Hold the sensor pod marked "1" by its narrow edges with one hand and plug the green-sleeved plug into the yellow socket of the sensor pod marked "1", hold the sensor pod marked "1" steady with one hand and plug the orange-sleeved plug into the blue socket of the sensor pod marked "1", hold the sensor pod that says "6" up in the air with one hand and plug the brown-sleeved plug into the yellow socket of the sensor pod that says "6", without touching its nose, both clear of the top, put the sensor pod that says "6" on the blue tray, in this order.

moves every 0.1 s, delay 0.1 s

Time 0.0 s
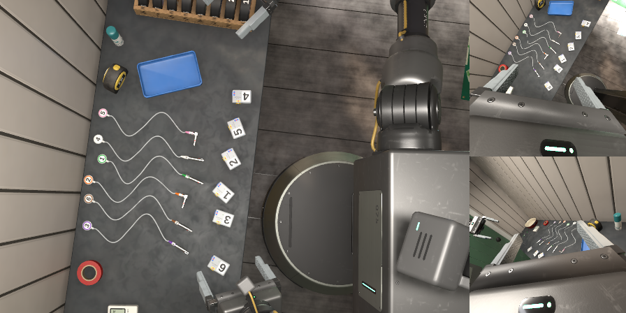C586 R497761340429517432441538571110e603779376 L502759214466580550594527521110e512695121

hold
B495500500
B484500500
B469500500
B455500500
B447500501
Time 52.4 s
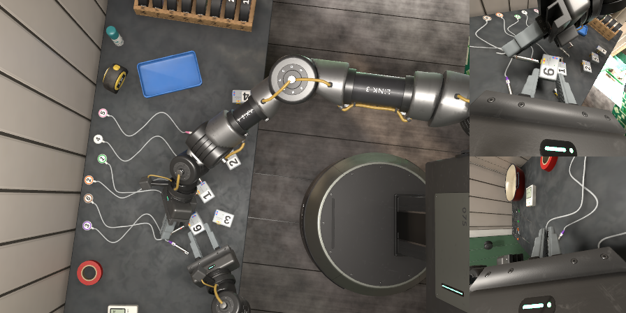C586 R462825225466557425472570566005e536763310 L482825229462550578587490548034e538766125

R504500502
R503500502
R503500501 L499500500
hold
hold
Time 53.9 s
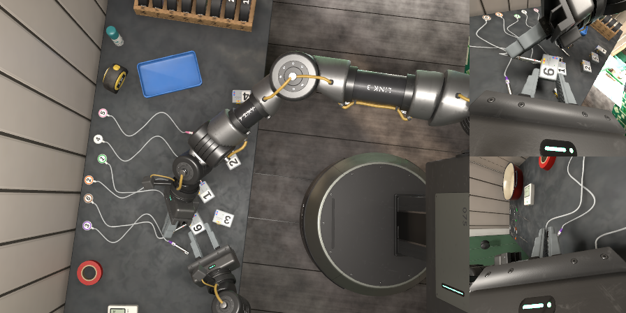C586 R462826225466557425472569566005e536763310 L483825229463550578587490548034e538766125

R501496499
R501498502
R502500503
R502501503
hold
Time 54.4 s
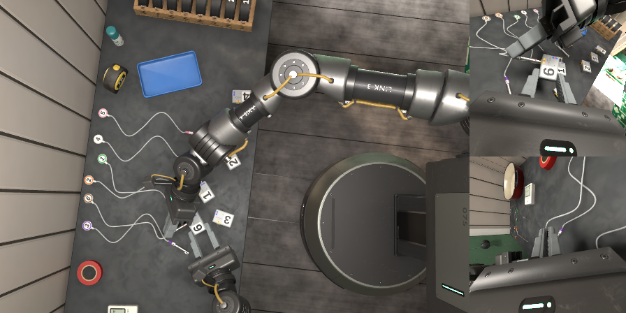C586 R463825226466557425472570566005e536763311 L483825229463550578587490548034e538766125

hold
hold
R504501503498500498500
R508501505497501497500
R511501507503501501500
R511500506508499505500
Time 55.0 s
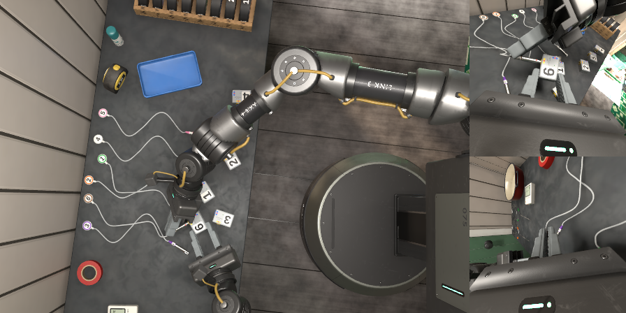C586 R465825227465557426473570566005e537763314 L484825230465550579588490546034e538766125

R509501504503499499500
R507503502496499492500
R505503502500500496500
R504501503507501502500
R504500502505499502500
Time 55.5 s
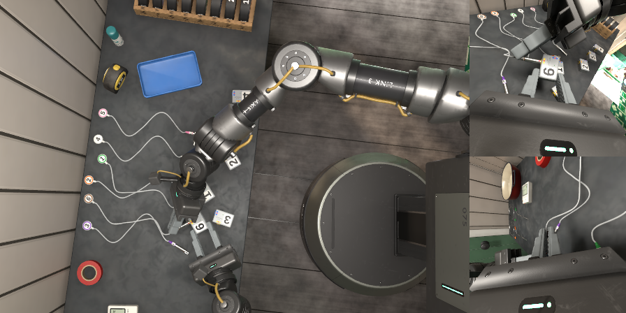C586 R466826228464559428474568568005e537763315 L484826230465550579588489546034e538766125

R504500499498497498500
R499499497496496498500
R495499495
R494499496499498500500
R496498497499499501500
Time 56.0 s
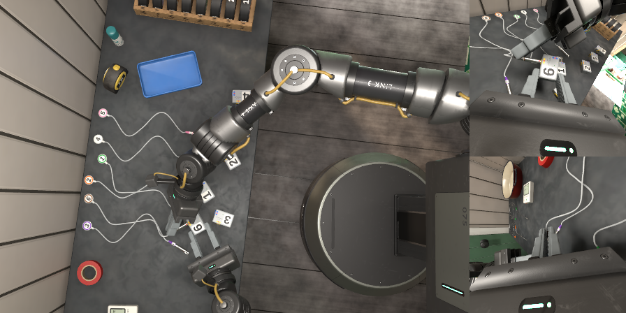C586 R464825226467558426472569567005e537762313 L482825229462550578587490548034e538765125

R498498498
hold
hold
R500500500
R502500501500501500517
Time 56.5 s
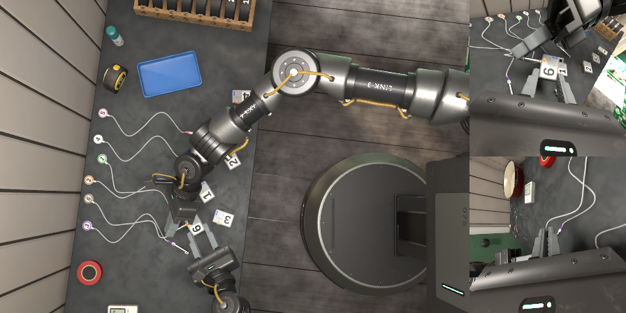C586 R464825226467557425471569566005e536763312 L482825229462550578587491549034e538766125

hold
hold
hold
R500499502
R504494508
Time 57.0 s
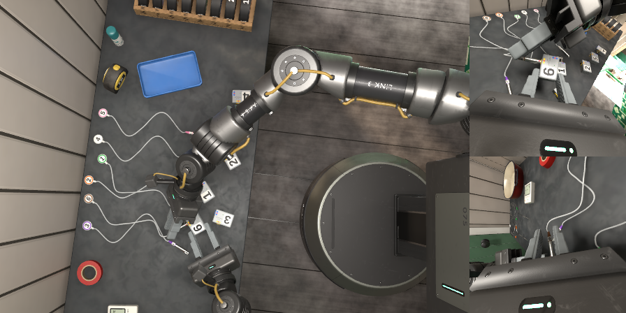C586 R464825226466557425472569566022e537763313 L482825229462550578587490548034e538766125

R508487517
R514481528501499501500e508481533
R520478535503498503503
R525483539506497506500
R529489539508496509500 L499499503
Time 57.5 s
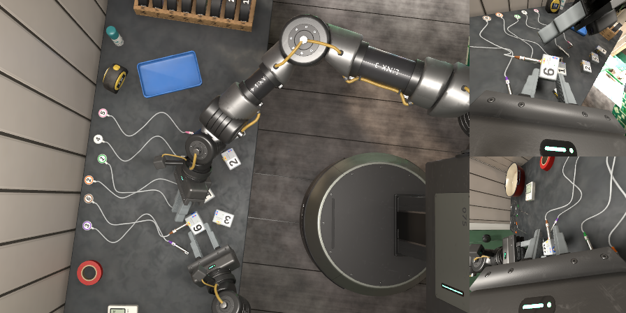C586 R472816241465559427467565569025e542754331 L482825229462550578587490548034e538766125

R532492539509495511500 L493500518497499499500
R532493539510494511500 L487500534493498498500e484488542
R531494541510494511500 L485500543490497498500
R530494541510495511500 L485500543490497499500
R532493540510495511500 L485500542491497499500
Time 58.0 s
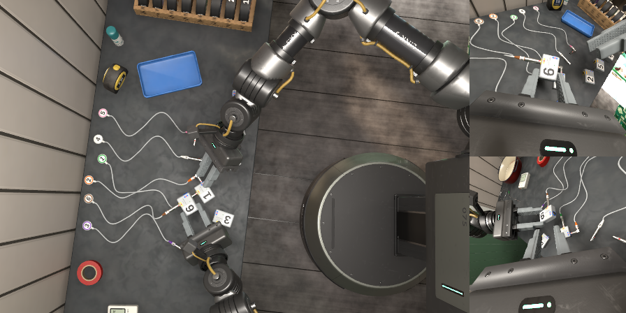C586 R489812263458563435449543575025e556746353 L476826246462560570585494552034e532761145

R529493535509495510500e531488529 L484499541491497499500
R518496522506497506500 L485499541490497499500
R507499508 L485499539491497499500
R500501500501499500500 L490500524
L496501507498499500500
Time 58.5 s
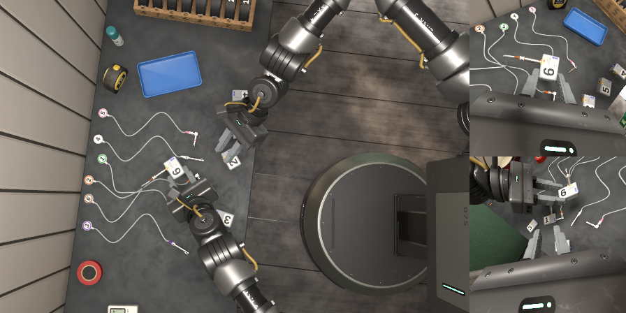C586 R497811273454564439442531575025e565743361 L468825266461570559583500556034e532757176

hold
L501499498
R501499500
hold
R500500502
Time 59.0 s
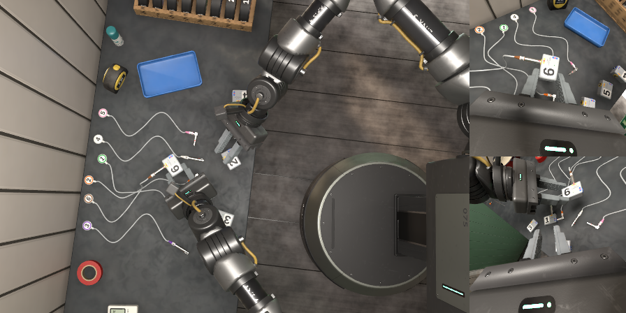C586 R497811273455565439442531575025e565743361 L468825265460570559583500556034e532757177

R500500502 L500500501
hold
R500500500
L501500500
hold
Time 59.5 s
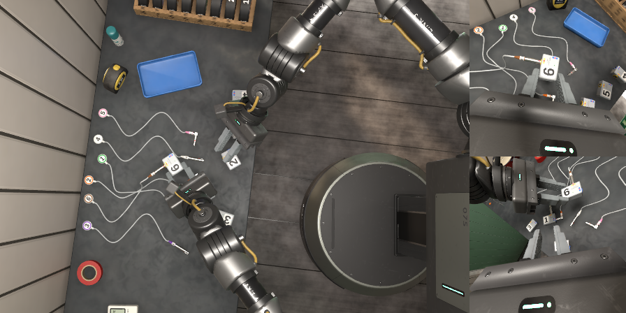C586 R497811273455565439442531575025e565743362 L468825266460570559583500556034e532757177

B502500497
B509500485
B518499469
R499501503 L499501503 B527499453
B534498443
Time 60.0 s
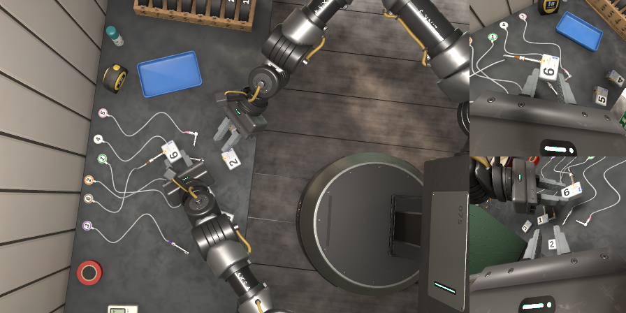C586 R495810286449565443449530580025e570743368 L466825280465570562587500549034e521757187

L499501503 B539498436
R500500501 L500500501500501500500 B540498435
L500500500 B536498439
B531498446
R502499499 B523499461
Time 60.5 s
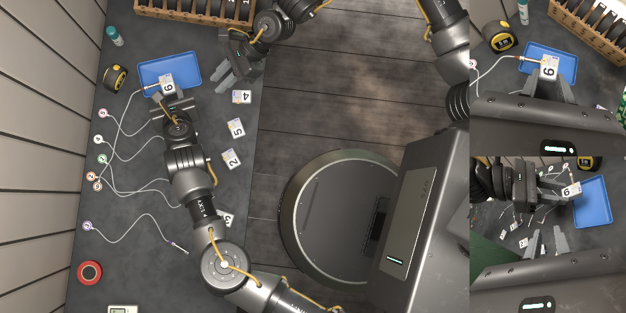C586 R493811322438565456468531590025e586743384 L464826323481571568596500527034e497757219

L501498498 B514500479
R500499496
L499497495501499500500
hold
R501499500 L501499499500500500500
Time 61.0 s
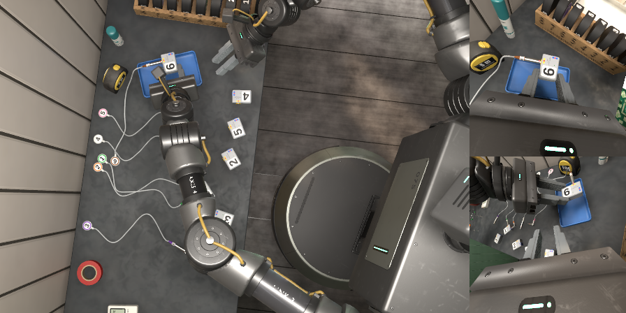C586 R493811327436565458471531591025e588743386 L464825329483570569597500524034e493757224

hold
hold
hold
L500499499
hold
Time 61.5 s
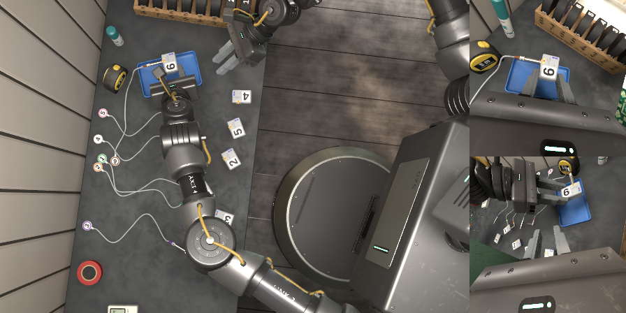C586 R494811327436565458472531591025e588743386 L464825329483570569597500524034e493757224

hold
L499510499
L498520497500499500500
L498525496
L498522497500499501500
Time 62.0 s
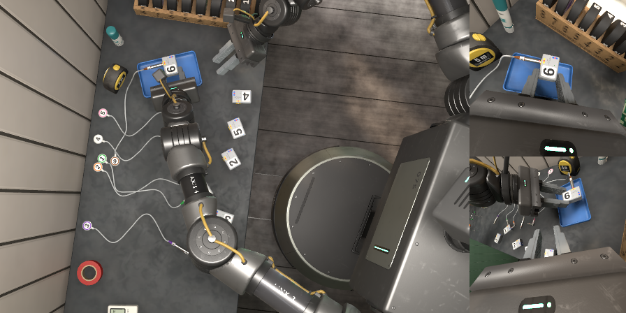C586 R494811327436565458472531591025e589743386 L463832328483570569597500524034e494761225

L499520498500499500500
L500515499
L500511499
L500508499500500500511
hold
